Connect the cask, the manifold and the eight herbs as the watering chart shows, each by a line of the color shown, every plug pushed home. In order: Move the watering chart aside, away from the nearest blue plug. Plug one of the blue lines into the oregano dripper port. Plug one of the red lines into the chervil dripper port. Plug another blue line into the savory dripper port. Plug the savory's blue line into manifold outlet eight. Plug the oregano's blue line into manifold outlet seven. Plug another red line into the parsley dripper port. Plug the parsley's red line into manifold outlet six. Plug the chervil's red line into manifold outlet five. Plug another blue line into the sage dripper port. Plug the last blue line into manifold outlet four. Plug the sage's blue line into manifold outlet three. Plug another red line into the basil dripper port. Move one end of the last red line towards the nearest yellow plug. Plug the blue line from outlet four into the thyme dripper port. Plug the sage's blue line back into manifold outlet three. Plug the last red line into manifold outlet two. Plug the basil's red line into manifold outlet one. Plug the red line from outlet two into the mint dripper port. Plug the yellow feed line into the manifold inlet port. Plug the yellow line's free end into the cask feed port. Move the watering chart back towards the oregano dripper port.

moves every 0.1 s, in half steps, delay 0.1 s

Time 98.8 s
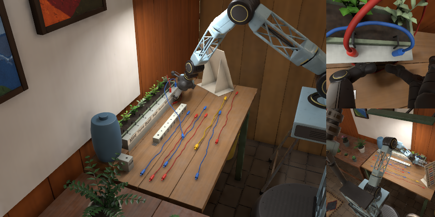C531 R514734672468585543551477583020t500477658i530624657m500521660r470625657e583583588

R498534499
R501524498
R506526500t500498501
R522526496t500497502
R540526491t500496503
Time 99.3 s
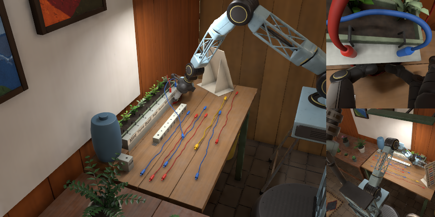C531 R514737672466585541551480583018t500480656i530624657m500521660r470625657e583586592

R553526489t500496503
R555526489
R547516491
R552504486t500498502
R551506488
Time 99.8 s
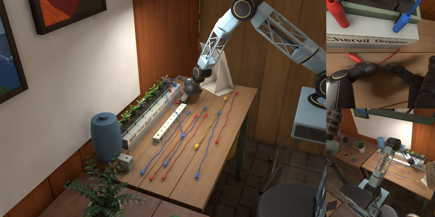C531 R525739669467584542551478583020t500477658i530624657m500521660r470625657e589582597

R551506488
R551506488
R551506488
R550506487
R547504489
